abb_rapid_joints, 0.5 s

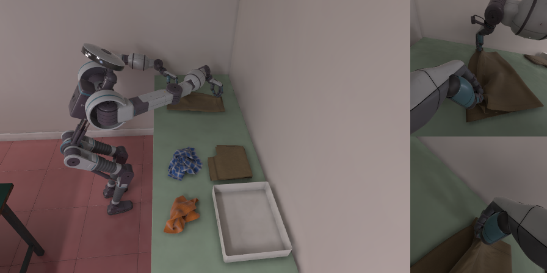R joints 114 -14 -83 28 40 -76 60, 999 145 39, -5 -19 -98, 96 -29 0, 0, tips 22 56 150, 30 68 153, 6 68 153. L joints 72 75 -51 97 127 -45 -7, 681 359 37, -21 -68 -70, -96 29 0, 0, tips 21 -51 152, 29 -67 154, 6 -64 153. Torso joints 348. Base. Camera 30 -1538 1371, 34 64 -69, 91 -42 6
T_ROB_R: MoveAbsJ [114.0,-13.8,-82.6,27.5,39.9,-76.3,59.7], vmax, fine, tool0;
T_ROB_R: g_MoveTo 0.0;
T_ROB_R: Set_thumb [22.2,55.9,149.8];
T_ROB_R: Set_index [29.6,68.4,153.4];
T_ROB_R: Set_middle [6.1,68.3,153.0];
T_ROB_L: MoveAbsJ [71.5,75.1,-50.8,97.4,127.4,-45.2,-7.0], vmax, fine, tool0;
T_ROB_L: g_MoveTo 0.0;
T_ROB_L: Set_thumb [21.5,-51.2,151.5];
T_ROB_L: Set_index [28.8,-67.3,153.6];
T_ROB_L: Set_middle [5.9,-64.3,153.1];
Set_torso [347.6];
Set_base [0.0,0.0,0.0];

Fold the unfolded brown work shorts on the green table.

T_ROB_R: MoveAbsJ [113.5,-13.8,-81.4,27.7,40.1,-73.0,59.1], vmax, fine, tool0;
T_ROB_R: Set_thumb [24.4,69.0,144.5];
T_ROB_R: Set_index [29.1,55.9,148.3];
T_ROB_R: Set_middle [6.7,63.9,150.5];
T_ROB_L: MoveAbsJ [71.2,74.8,-49.8,94.5,128.7,-47.4,-9.3], vmax, fine, tool0;
T_ROB_L: Set_thumb [24.4,-69.4,144.4];
T_ROB_L: Set_index [28.8,-53.3,147.8];
T_ROB_L: Set_middle [6.3,-59.4,150.6];
